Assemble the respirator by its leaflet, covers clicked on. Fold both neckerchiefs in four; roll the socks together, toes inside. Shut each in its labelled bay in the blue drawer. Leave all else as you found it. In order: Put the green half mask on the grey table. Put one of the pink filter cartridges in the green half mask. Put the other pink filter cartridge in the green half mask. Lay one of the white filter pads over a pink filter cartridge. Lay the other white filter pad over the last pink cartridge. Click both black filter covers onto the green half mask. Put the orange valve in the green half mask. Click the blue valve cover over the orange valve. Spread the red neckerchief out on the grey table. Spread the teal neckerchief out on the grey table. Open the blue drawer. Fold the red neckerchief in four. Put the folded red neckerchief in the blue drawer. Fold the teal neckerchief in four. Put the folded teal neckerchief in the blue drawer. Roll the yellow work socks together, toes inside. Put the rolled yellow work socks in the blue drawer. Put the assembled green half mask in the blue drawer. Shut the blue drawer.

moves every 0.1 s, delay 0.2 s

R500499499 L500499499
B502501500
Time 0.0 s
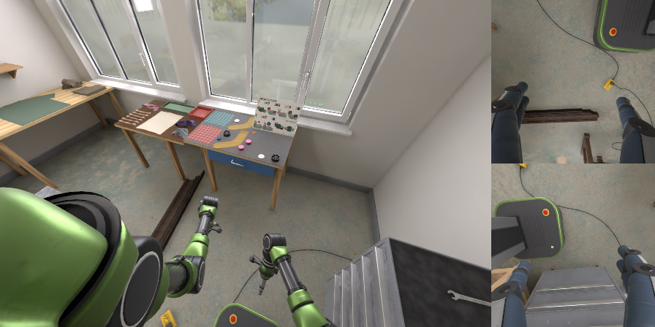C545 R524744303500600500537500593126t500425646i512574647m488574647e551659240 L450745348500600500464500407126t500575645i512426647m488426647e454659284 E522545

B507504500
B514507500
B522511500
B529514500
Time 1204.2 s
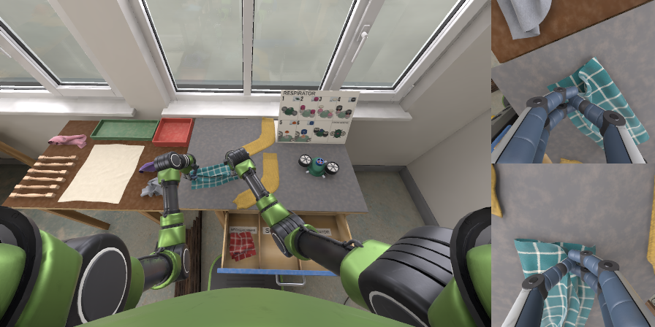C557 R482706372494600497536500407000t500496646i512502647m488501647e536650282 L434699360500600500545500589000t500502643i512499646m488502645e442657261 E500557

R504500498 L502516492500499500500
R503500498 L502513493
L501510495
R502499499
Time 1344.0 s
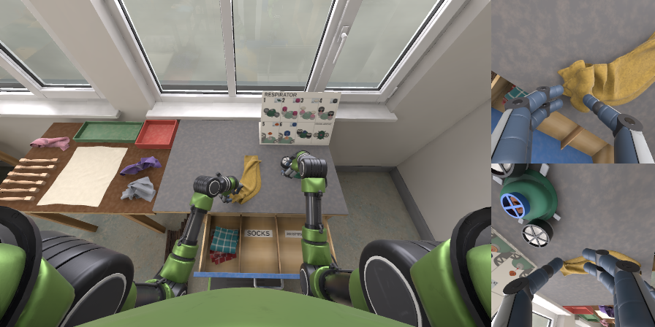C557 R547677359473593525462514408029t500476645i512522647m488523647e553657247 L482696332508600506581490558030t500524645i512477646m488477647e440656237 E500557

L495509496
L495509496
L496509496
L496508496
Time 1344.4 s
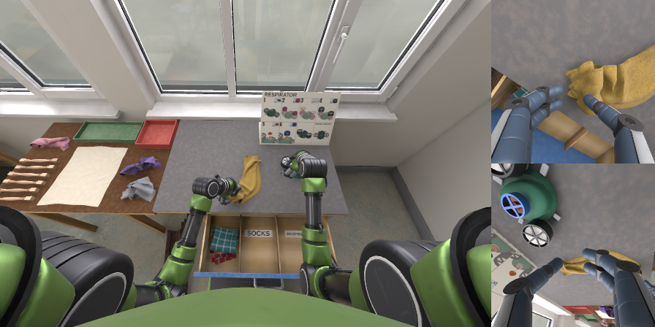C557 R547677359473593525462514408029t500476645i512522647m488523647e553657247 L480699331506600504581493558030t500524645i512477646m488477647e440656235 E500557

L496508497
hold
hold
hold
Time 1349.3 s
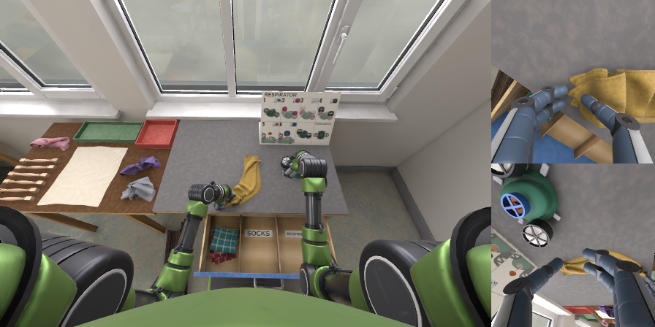C557 R547677359473593525462514408029t500476645i512522647m488523647e553657247 L473706326502600501582498557018t500519645i512485646m488483646e439655231 E500557

Lt500496500i500505500m500504500
Li500505500m500504500
Lt500497501i500505500m500504500
Lt500497501i500505500m500504500
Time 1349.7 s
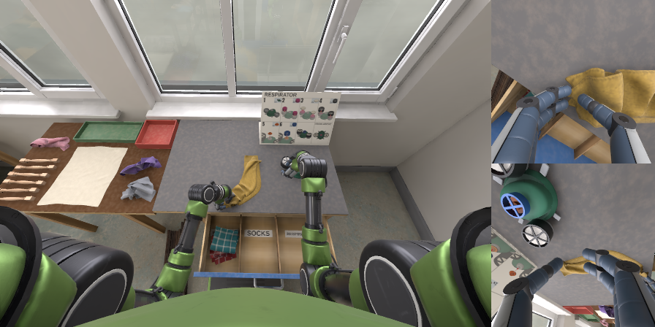C557 R547677359473593525462514408029t500476645i512522647m488523647e553657247 L473706326502600501582498557009t500515645i512490647m488487646e439655231 E500557

Lt500496501i500505500m500504500
Lt500495500i500505500m500505500
L499502498t500495500i500505500m500505500
Lt500495500i500505500m500505500
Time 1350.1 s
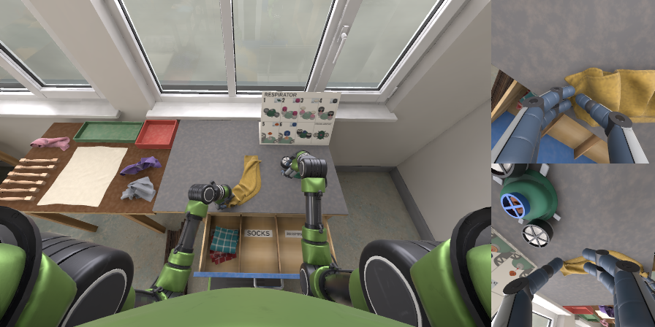C557 R547677359473593525462514408029t500476645i512522647m488523647e553657247 L473705326502600501582498557000t500511646i512495647m488492646e439655231 E500557

Lt500501500m500505500
Lt500501500m500505500
L499502498t500494498i500506497m500503499
Lt500486494i500511494m500507496
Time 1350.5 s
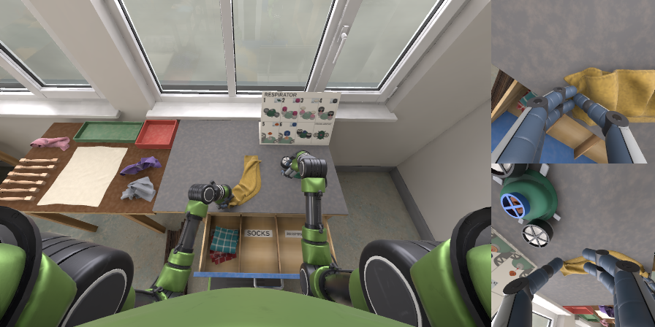C557 R547677359473593525462514408029t500476645i512522647m488523647e553657247 L473705326502600501582498558000t500510646i512498648m488498647e439655231 E500557

Lt500479489i500517490m500512492
Lt500479488i500518490m500513492
L500501499t500482490
hold
L500501499
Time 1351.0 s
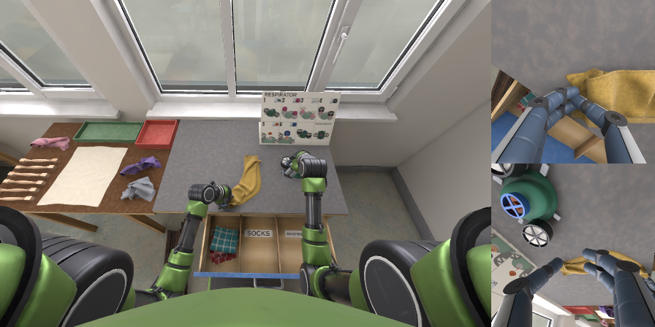C557 R547677359473593525462514408029t500476645i512522647m488523647e553657247 L473706326501600501582498558000t500504643i512500646m488500645e439655231 E500557

L500502499
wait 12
L498501498
L497501497
L495501495
L494501494
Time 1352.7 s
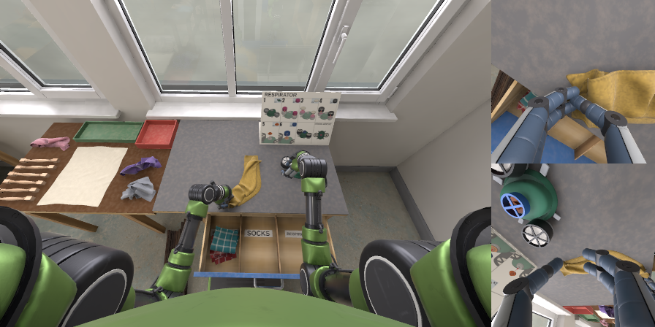C557 R547677359473593525462514408029t500476645i512522647m488523647e553657247 L473706326501600501582498558000t500504643i512500646m488500645e439655231 E500557

L493502493
L492501494
L492501494
L492501494
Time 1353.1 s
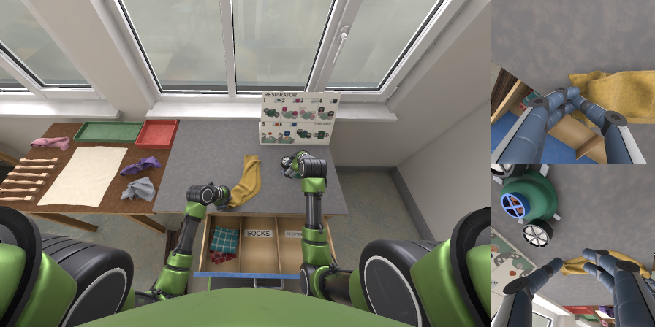C557 R547677359473593525462514408029t500476645i512522647m488523647e553657247 L471706324502600501582498558000t500504643i512501646m488500645e439655229 E500557

L493502494
L493502494
L494501494
L494501495
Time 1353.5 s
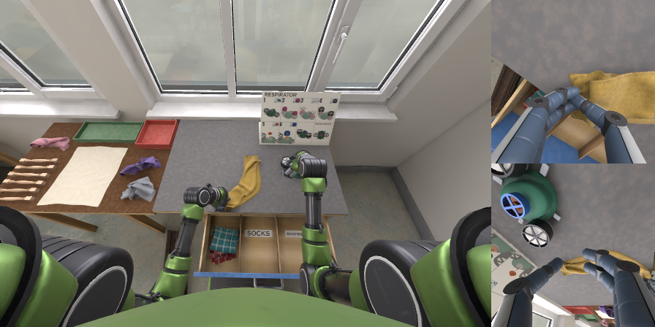C557 R547677359473593525462514408029t500476645i512522647m488523647e553657247 L469706323502600501582498557000t500504643i512501646m488500645e439654227 E500557

L496501496
L497501497
hold
hold
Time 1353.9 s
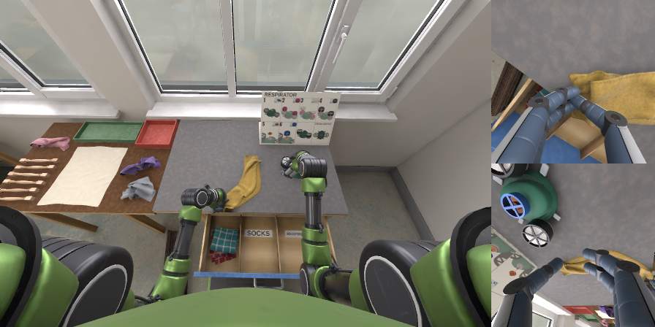C557 R547677359473593525462514408029t500476645i512522647m488523647e553657247 L467706322502600501582498558000t500504643i512501646m488500645e439654226 E500557

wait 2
L499499499t500487493i500512493m500508495
L499497499t500499498i500498498m500497499
L499494499t500514502i500483501m500483502
L500492499t500519503i500479501m500480502
L501492500501499499500t500517503
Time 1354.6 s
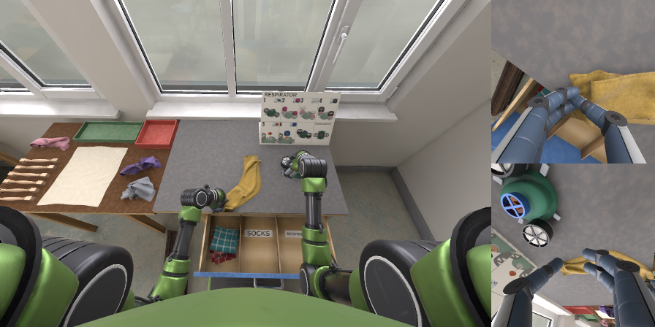C557 R547677359473593525462514408029t500476645i512522647m488523647e553657247 L467705321501600501582498558000t500505643i512498646m488497644e440654225 E500557

L502494501502499497500
L503496503m500496500
L503498503i500498500
L504499504
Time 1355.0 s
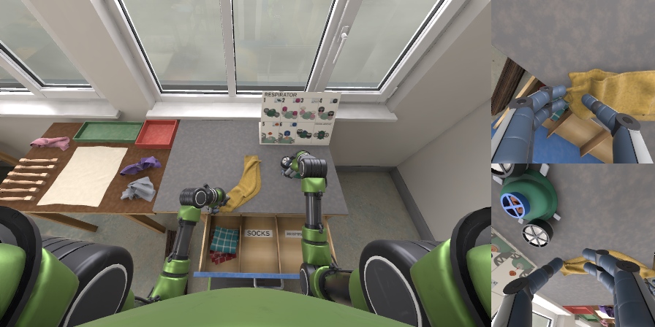C557 R547677359473593525462514408029t500476645i512522647m488523647e553657247 L467703322503600502581496558026t500523646i512479647m488479646e440654225 E500557

L504499504
L505499504
L504499503
L504499502
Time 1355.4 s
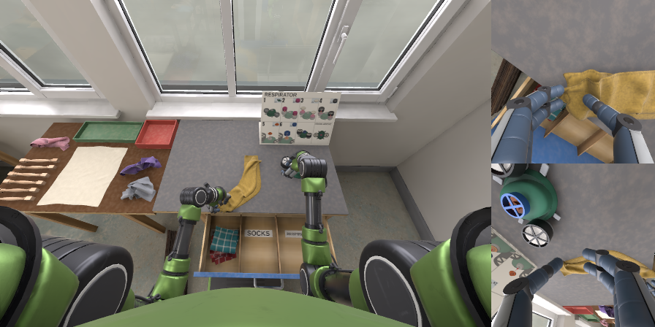C557 R547677359473593525462514408029t500476645i512522647m488523647e553657247 L469703324504600503581495558028t500523646i512478647m488478646e440654227 E500557

L503499502
hold
hold
hold
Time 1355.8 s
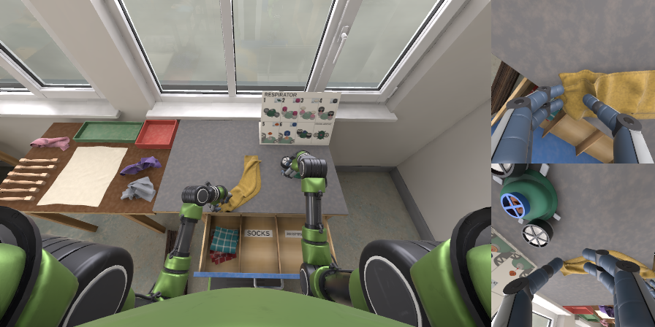C557 R547677359473593525462514408029t500476645i512522647m488523647e553657247 L470703324504600503581495558028t500523646i512478647m488478646e440655228 E500557

hold
L504500501t500502500i500498500m500498500
L507501502499500501500
L509502503499500502500
L509503503499500502500
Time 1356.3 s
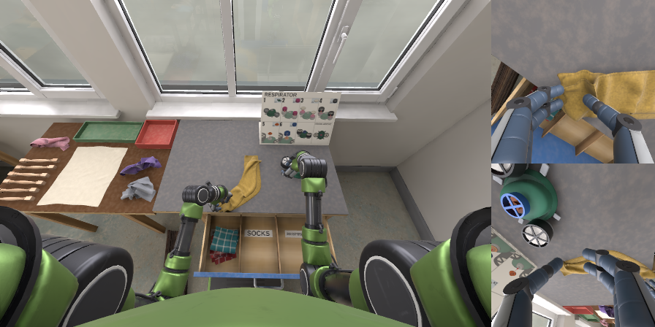C557 R547677359473593525462514408029t500476645i512522647m488523647e553657247 L471703325504600502581495558029t500524646i512477647m488477646e439655229 E500557

L507503502499500502500
L505504501
L502504500499500501500
L501503500
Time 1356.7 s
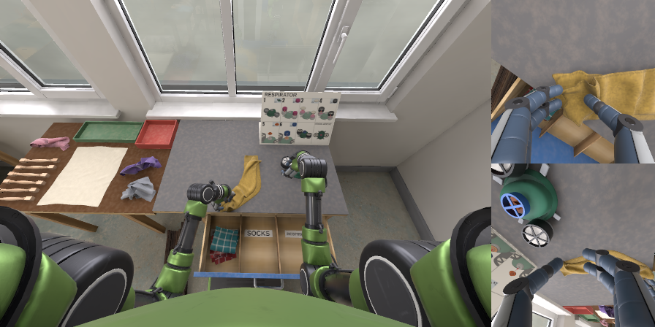C557 R547677359473593525462514408029t500476645i512522647m488523647e553657247 L473704326501600501581499558031t500525646i512476647m488476646e439655231 E500557

hold
hold
Lt500501500
hold
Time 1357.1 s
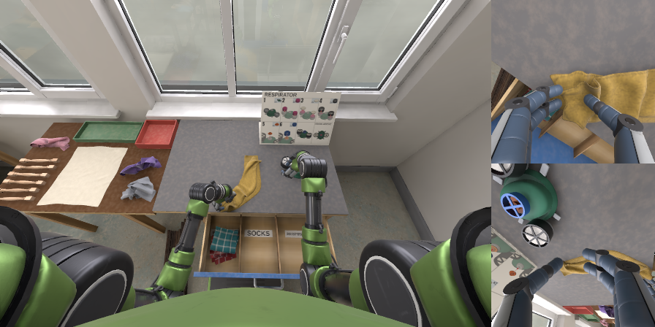C557 R547677359473593525462514408029t500476645i512522647m488523647e553657247 L474705326501600500581499558031t500525645i512476647m488476646e439655232 E500557

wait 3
L500501499
L500503499
L500504499t500502500
L500504499
hold
hold
Lt500503501
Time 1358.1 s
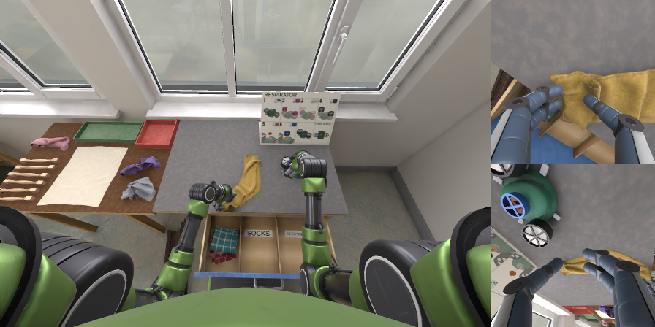C557 R547677359473593525462514408029t500476645i512522647m488523647e553657247 L474705326501600501581499558031t500524645i512476647m488476646e439655232 E500557

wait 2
Lt500498501i500506500m500505500
L500503499500501500500t500497501
L501503500t500497501i500506500
L501504500t500496500i500506499m500505500
L501503500500500501500t500496500i500506499m500505500
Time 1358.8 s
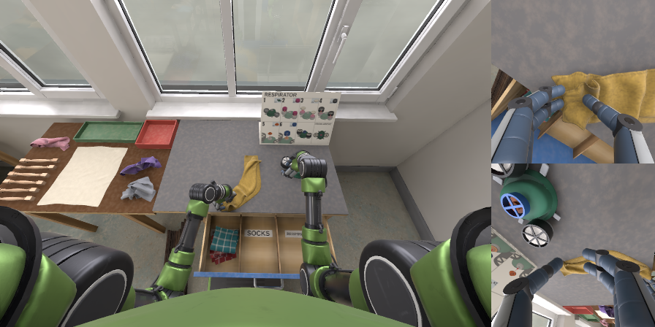C557 R547677359473593525462514408029t500476645i512522647m488523647e553657248 L474705327502600501582498558024t500522645i512481647m488480646e439655232 E500557

L502503500t500496500i500505500m500505500
L502503500i500505500m500505500
L502503500t500497501i500504500m500505500
L502504500t500497501i500505500m500505500
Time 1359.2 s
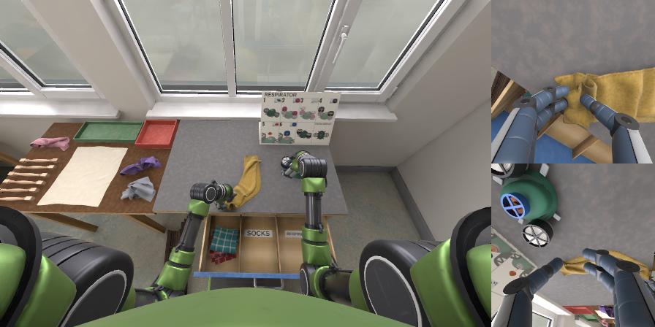C557 R547677359473593525462514408029t500476645i512522647m488523647e553657247 L475705327502600502582498558014t500517645i512487647m488486647e439655233 E500557

L502504501t500497501i500505500m500505500
L502503500t500496501i500505500m500505500
L502503500t500496501i500506500m500505500
Lt500496501i500506500m500505500
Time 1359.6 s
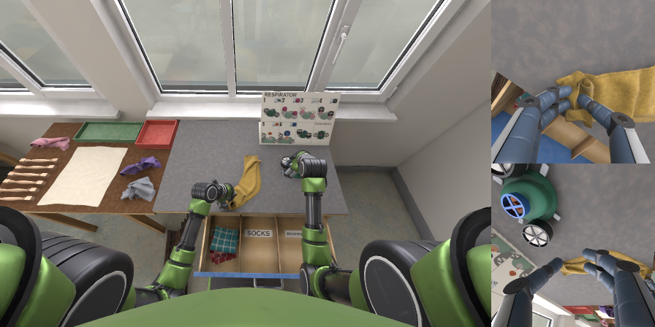C557 R547677359473593525462514408029t500476645i512522647m488523647e553657248 L476705328502600502582498558005t500513645i512491647m488491647e439656234 E500557

L501504500t500495500i500507499m500506500
Lt500501500i500508499m500506500
L500504499t500495498i500507497m500505498
Lt500487494i500513494m500511494
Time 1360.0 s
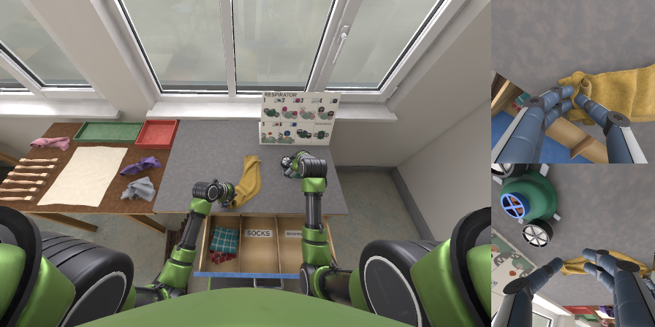C557 R547677359473593525462514408029t500476645i512522647m488523647e553657248 L477705328502600502582498558000t500510646i512493648m488494648e439656234 E500557

L500503499t500479490i500518491m500516491
Lt500478489i500519490m500517491
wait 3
L502500501497500504500
L505498503494500508500
L507497504491500512500
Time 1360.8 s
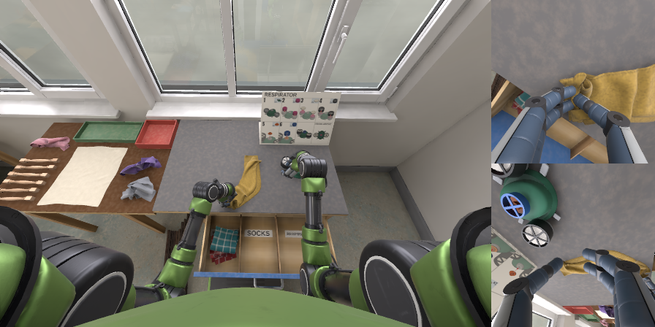C557 R547677359473593525462514408029t500476645i512522647m488523647e553657247 L477705328501600501582498558000t500509645i512496647m488496647e439656235 E500557

L507496504490500514500
L507495503489500515500
L506494503489500515500
L506494504488500516500
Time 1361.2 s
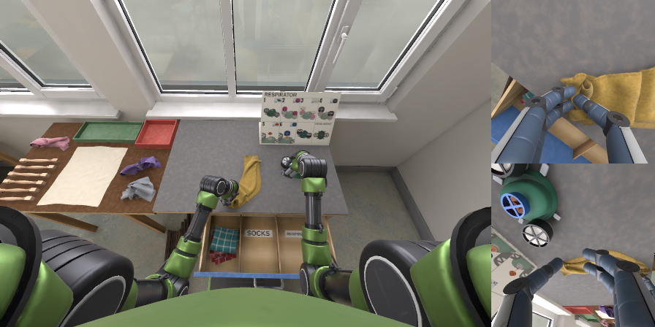C557 R547677359473593525462514408029t500476645i512522647m488523647e553657247 L479704330486598490580518557000t500509645i512496647m488496647e442657245 E500557

L506494504488500517500
L507495504488500517500
L507497504488500517500
L506498504488500517500
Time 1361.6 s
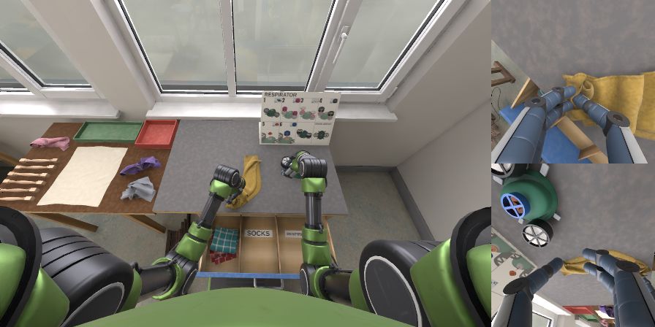C557 R547677359473593525462514408029t500476645i512522647m488523647e553657247 L480703331469593478576538553000t500509645i512496647m488496647e448656258 E500557

L506499504488500517500
L506500503489500516500
L506501503489500516500
L505501503489500516500
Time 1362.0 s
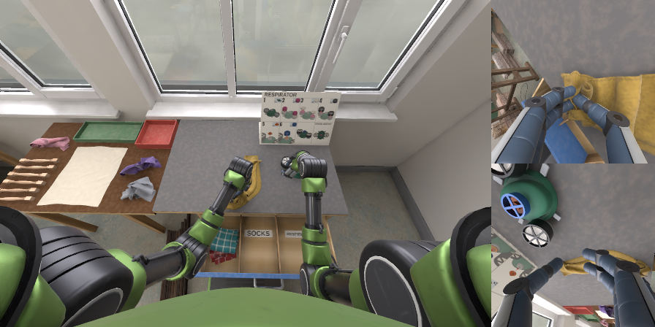C557 R547677359473593525462514408029t500476645i512522647m488523647e553657247 L482702332450579464564562545000t500508645i512496647m488496647e455653269 E500557

L505501503489500516500
L505502503489500516500
L505502503489500515500
L503501501492500510500
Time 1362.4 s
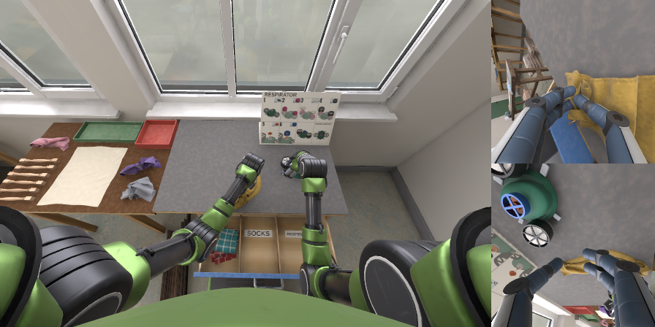C557 R547677359473593525462514408029t500476645i512522647m488523647e553657247 L483702333438565456553576537000t500508645i512496647m488495647e463648279 E500557

L501500500496500505500
hold
hold
hold
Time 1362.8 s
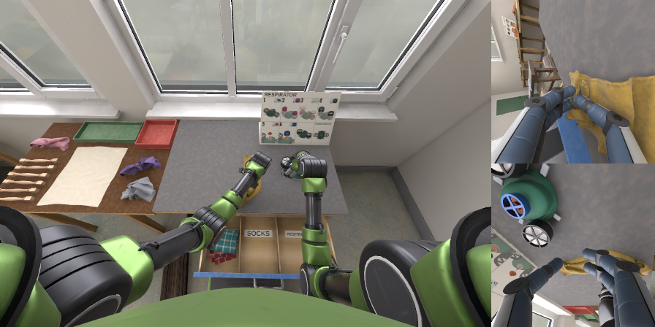C557 R549678357473593525463514408029t500476645i512522647m488523647e556657245 L486703331431553450543585531000t500508645i512495648m488495647e470645281 E500557

hold
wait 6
L500499500501500500500t500482490i500516491m500515491
L501498501502500499500t500493496i500505496m500504496
L501497501503500498500t500508500i500490499m500490499
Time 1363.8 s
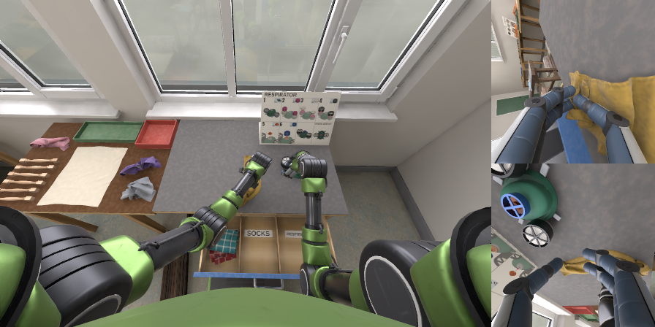C557 R547677359473593525462514408029t500476645i512522647m488523647e553657247 L484702333431553451544585531000t500508645i512495648m488495647e467645284 E500557

L501497500502500497500t500514501i500485499m500485499
L500497499502500497500t500516502i500484500m500484500
L499497499502500497500t500513501i500490500m500490500
L499497499t500509501m500496501
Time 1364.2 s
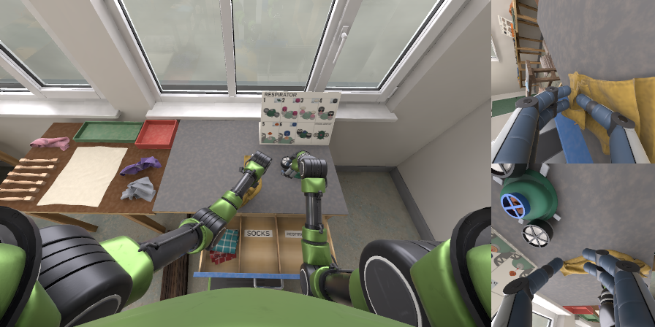C557 R549678357473593525463514408029t500476645i512522647m488523647e556657245 L487702331433557452546582534022t500520645i512481646m488480646e469646280 E500557

L499497499t500507501i500499500
L499497499t500506501
L498496498m500501500
L498496498t500503501
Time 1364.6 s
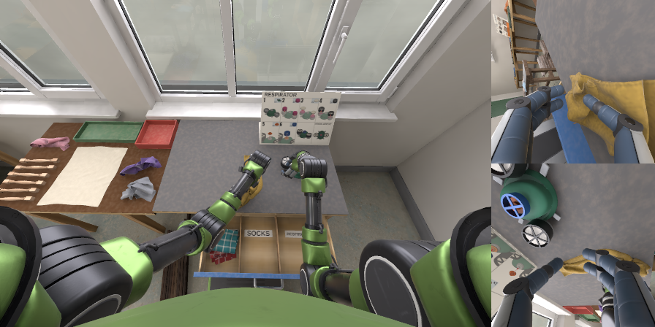C557 R547677359473593525462514408029t500476645i512522647m488523647e553657247 L484701334434558453547581534029t500524645i512479646m488478647e466646282 E500557

L497496498
L497496498t500500501
L497497498t500499500
L498497498t500498500
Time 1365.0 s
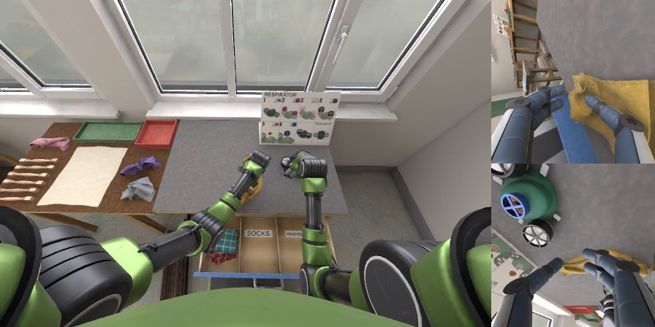C557 R547677359473593525462514408029t500476645i512522647m488523647e553657247 L484699333434558453547581534031t500527646i512479646m488479647e465647281 E500557

Lt500497499
Lt500497499
hold
Lt500498500
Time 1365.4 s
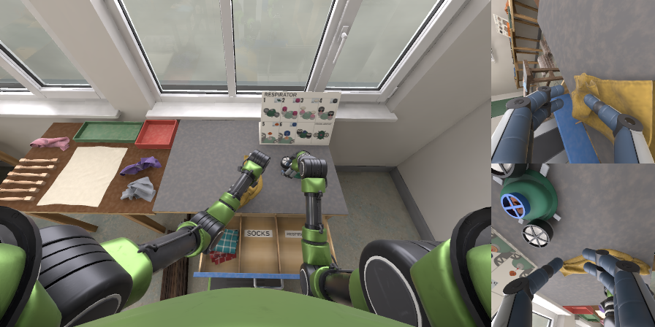C557 R547677359473593525462514408029t500476645i512522647m488523647e553657247 L483699333434558453547581534028t500524645i512479646m488479647e465647281 E500557

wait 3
L499497499503500496500
L499495498506500492500
L498493498508500488500
L497493498509500487500
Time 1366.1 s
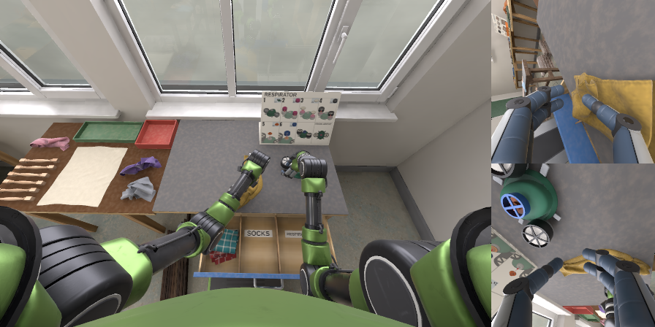C557 R549678357473593525463514408029t500476645i512522647m488523647e556657245 L486699330436562454550579536026t500522645i512479646m488479647e466649276 E500557

L496493497510500486500
L495494496511500485500
L495494495512500483500
L494494495512500482500
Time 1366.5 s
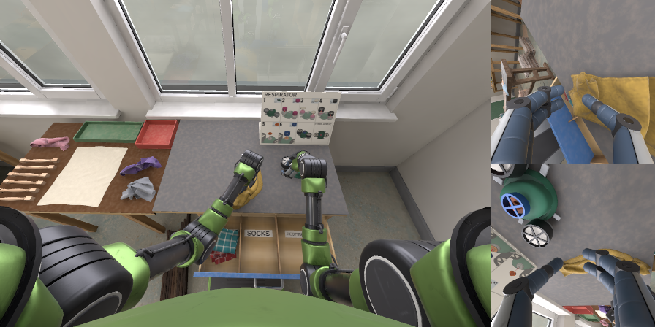C557 R547677359473593525462514408029t500476645i512522647m488523647e553657247 L483697333447576463562565544026t500522645i512479646m488479647e457652272 E500557

L493495495512500482500
L493496495512500483500
L493498495512500483500
L494499495512500484500
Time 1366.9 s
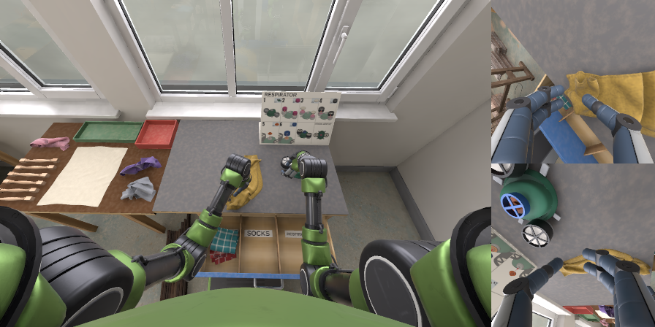C557 R547677359473593525462514408029t500476645i512522647m488523647e553657247 L481695332465590475574543552026t500522645i512479646m488479647e450655261 E500557

L493501494512500484500
L493502494511500485500
L492502494510500486500
L492502494510500486500
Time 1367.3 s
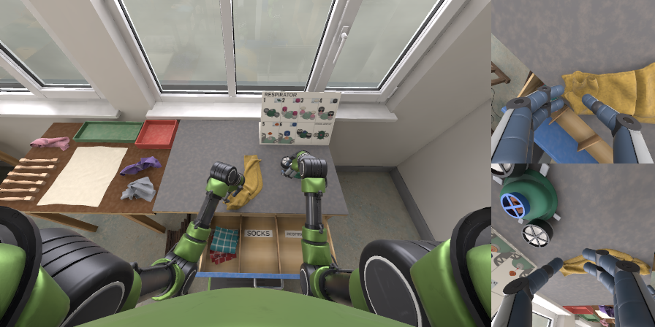C557 R547677359473593525462514408029t500476645i512522647m488523647e553657247 L480696330483598488580521557026t500522645i512479646m488479647e444656249 E500557

L492502493510500486500
L492502494510500487500
L494501495
hold
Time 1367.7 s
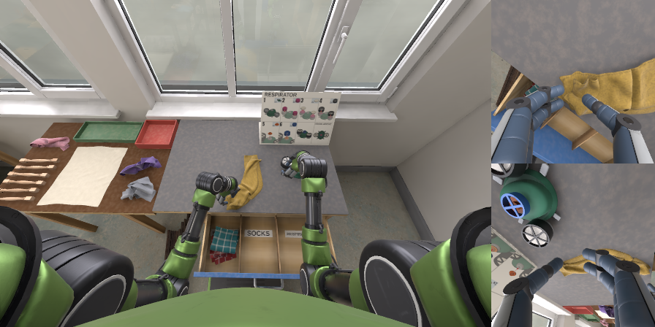C557 R547677359473593525462514408029t500476645i512522647m488523647e553657247 L477697329501600501582499558026t500522645i512479646m488479647e440656237 E500557

hold
L500500500501500499500
hold
hold
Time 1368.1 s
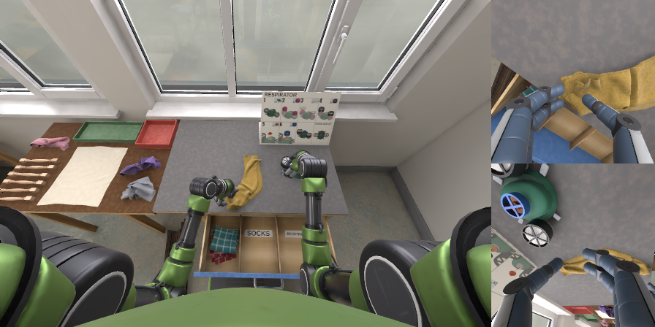C557 R547677359473593525462514408029t500476645i512522647m488523647e553657247 L477697329503600502582496558026t500522645i512479646m488479647e440656235 E500557

L500499499500500500500
L502499500499500502500t500507500i500493500m500493500
L505500502497500504500
L507500504496500505500
L507500504495500506500i500498500
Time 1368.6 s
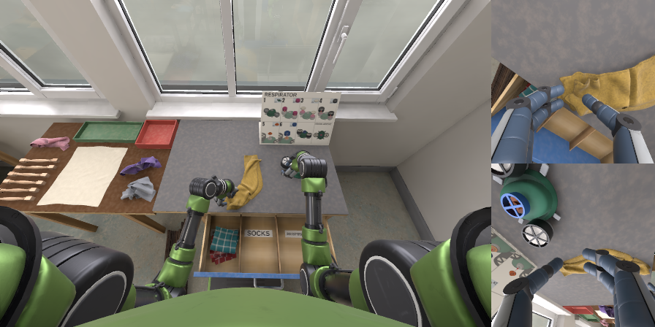C557 R547677359473593525462514408029t500476645i512522647m488523647e553657247 L477697329502600502582497558032t500525646i512476647m488476647e440656236 E500557

L506501503495500506500
L504502502496500506500
L502505501496500505500
L501507501497500505500
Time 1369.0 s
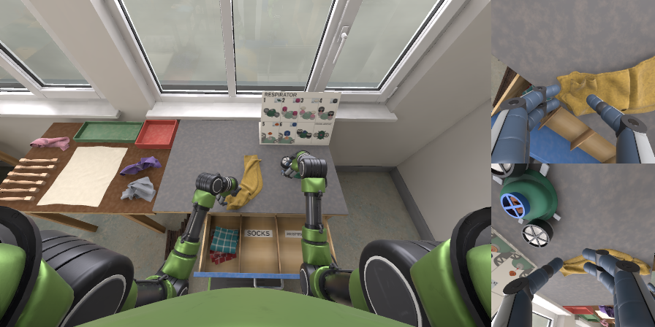C557 R547677359473593525462514408029t500476645i512522647m488523647e553657247 L479697330495600496581506558040t500529646i512472647m488472647e441656242 E500557

L500508499497500504500
L499507498
L497506496499500502500
L495505494
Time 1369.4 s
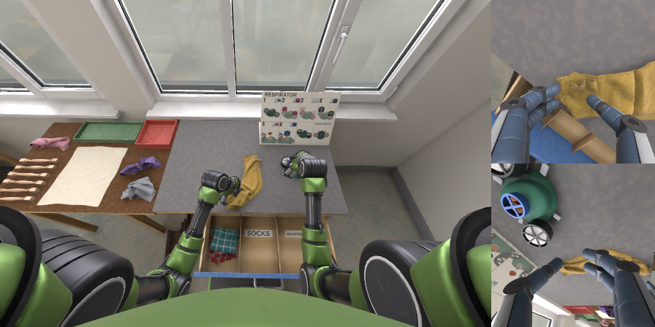C557 R547677359473593525462514408029t500476645i512522647m488523647e553657247 L479700330490599492581513557040t500529646i512472647m488472647e442656244 E500557

L493505493
L492504493
L492504493
L493504493
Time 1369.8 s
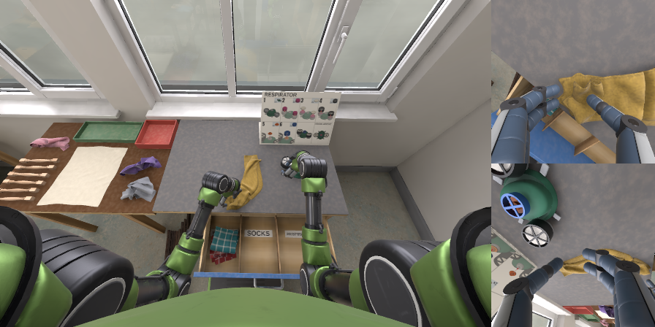C557 R547677359473593525462514408029t500476645i512522647m488523647e553657247 L478702329489599492581514557040t500529646i512472647m488472647e441656242 E500557

L494504494
L495504495
L496503496
hold
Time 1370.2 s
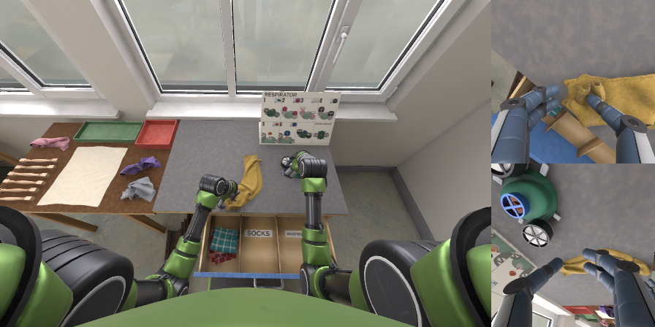C557 R547677359473593525462514408029t500476645i512522647m488523647e553657247 L475703327489599492581514557040t500529646i512472647m488472647e440656240 E500557

hold
hold
hold
L499501499
hold
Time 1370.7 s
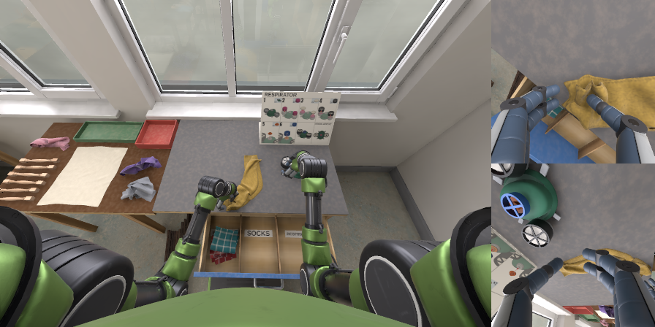C557 R547677359473593525462514408029t500476645i512522647m488523647e553657247 L475704326489599492581514557040t500529645i512472647m488472647e440656239 E500557

L499501499
hold
L499501497500499500500
L498500496500497500500
L497500493500495500500
L496500492500494500500t500501500
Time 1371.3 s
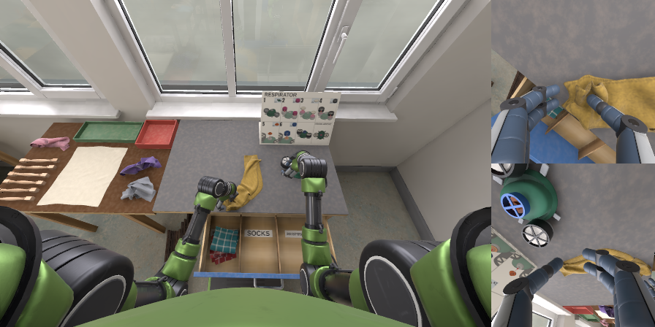C557 R547677359473593525462514408029t500476645i512522647m488523647e553657247 L474704326489599492580514558040t500529645i512472647m488472647e440656238 E500557

L495500490500493500500
L495500489500492500500
L494500488500491501500
L494500487500491501500
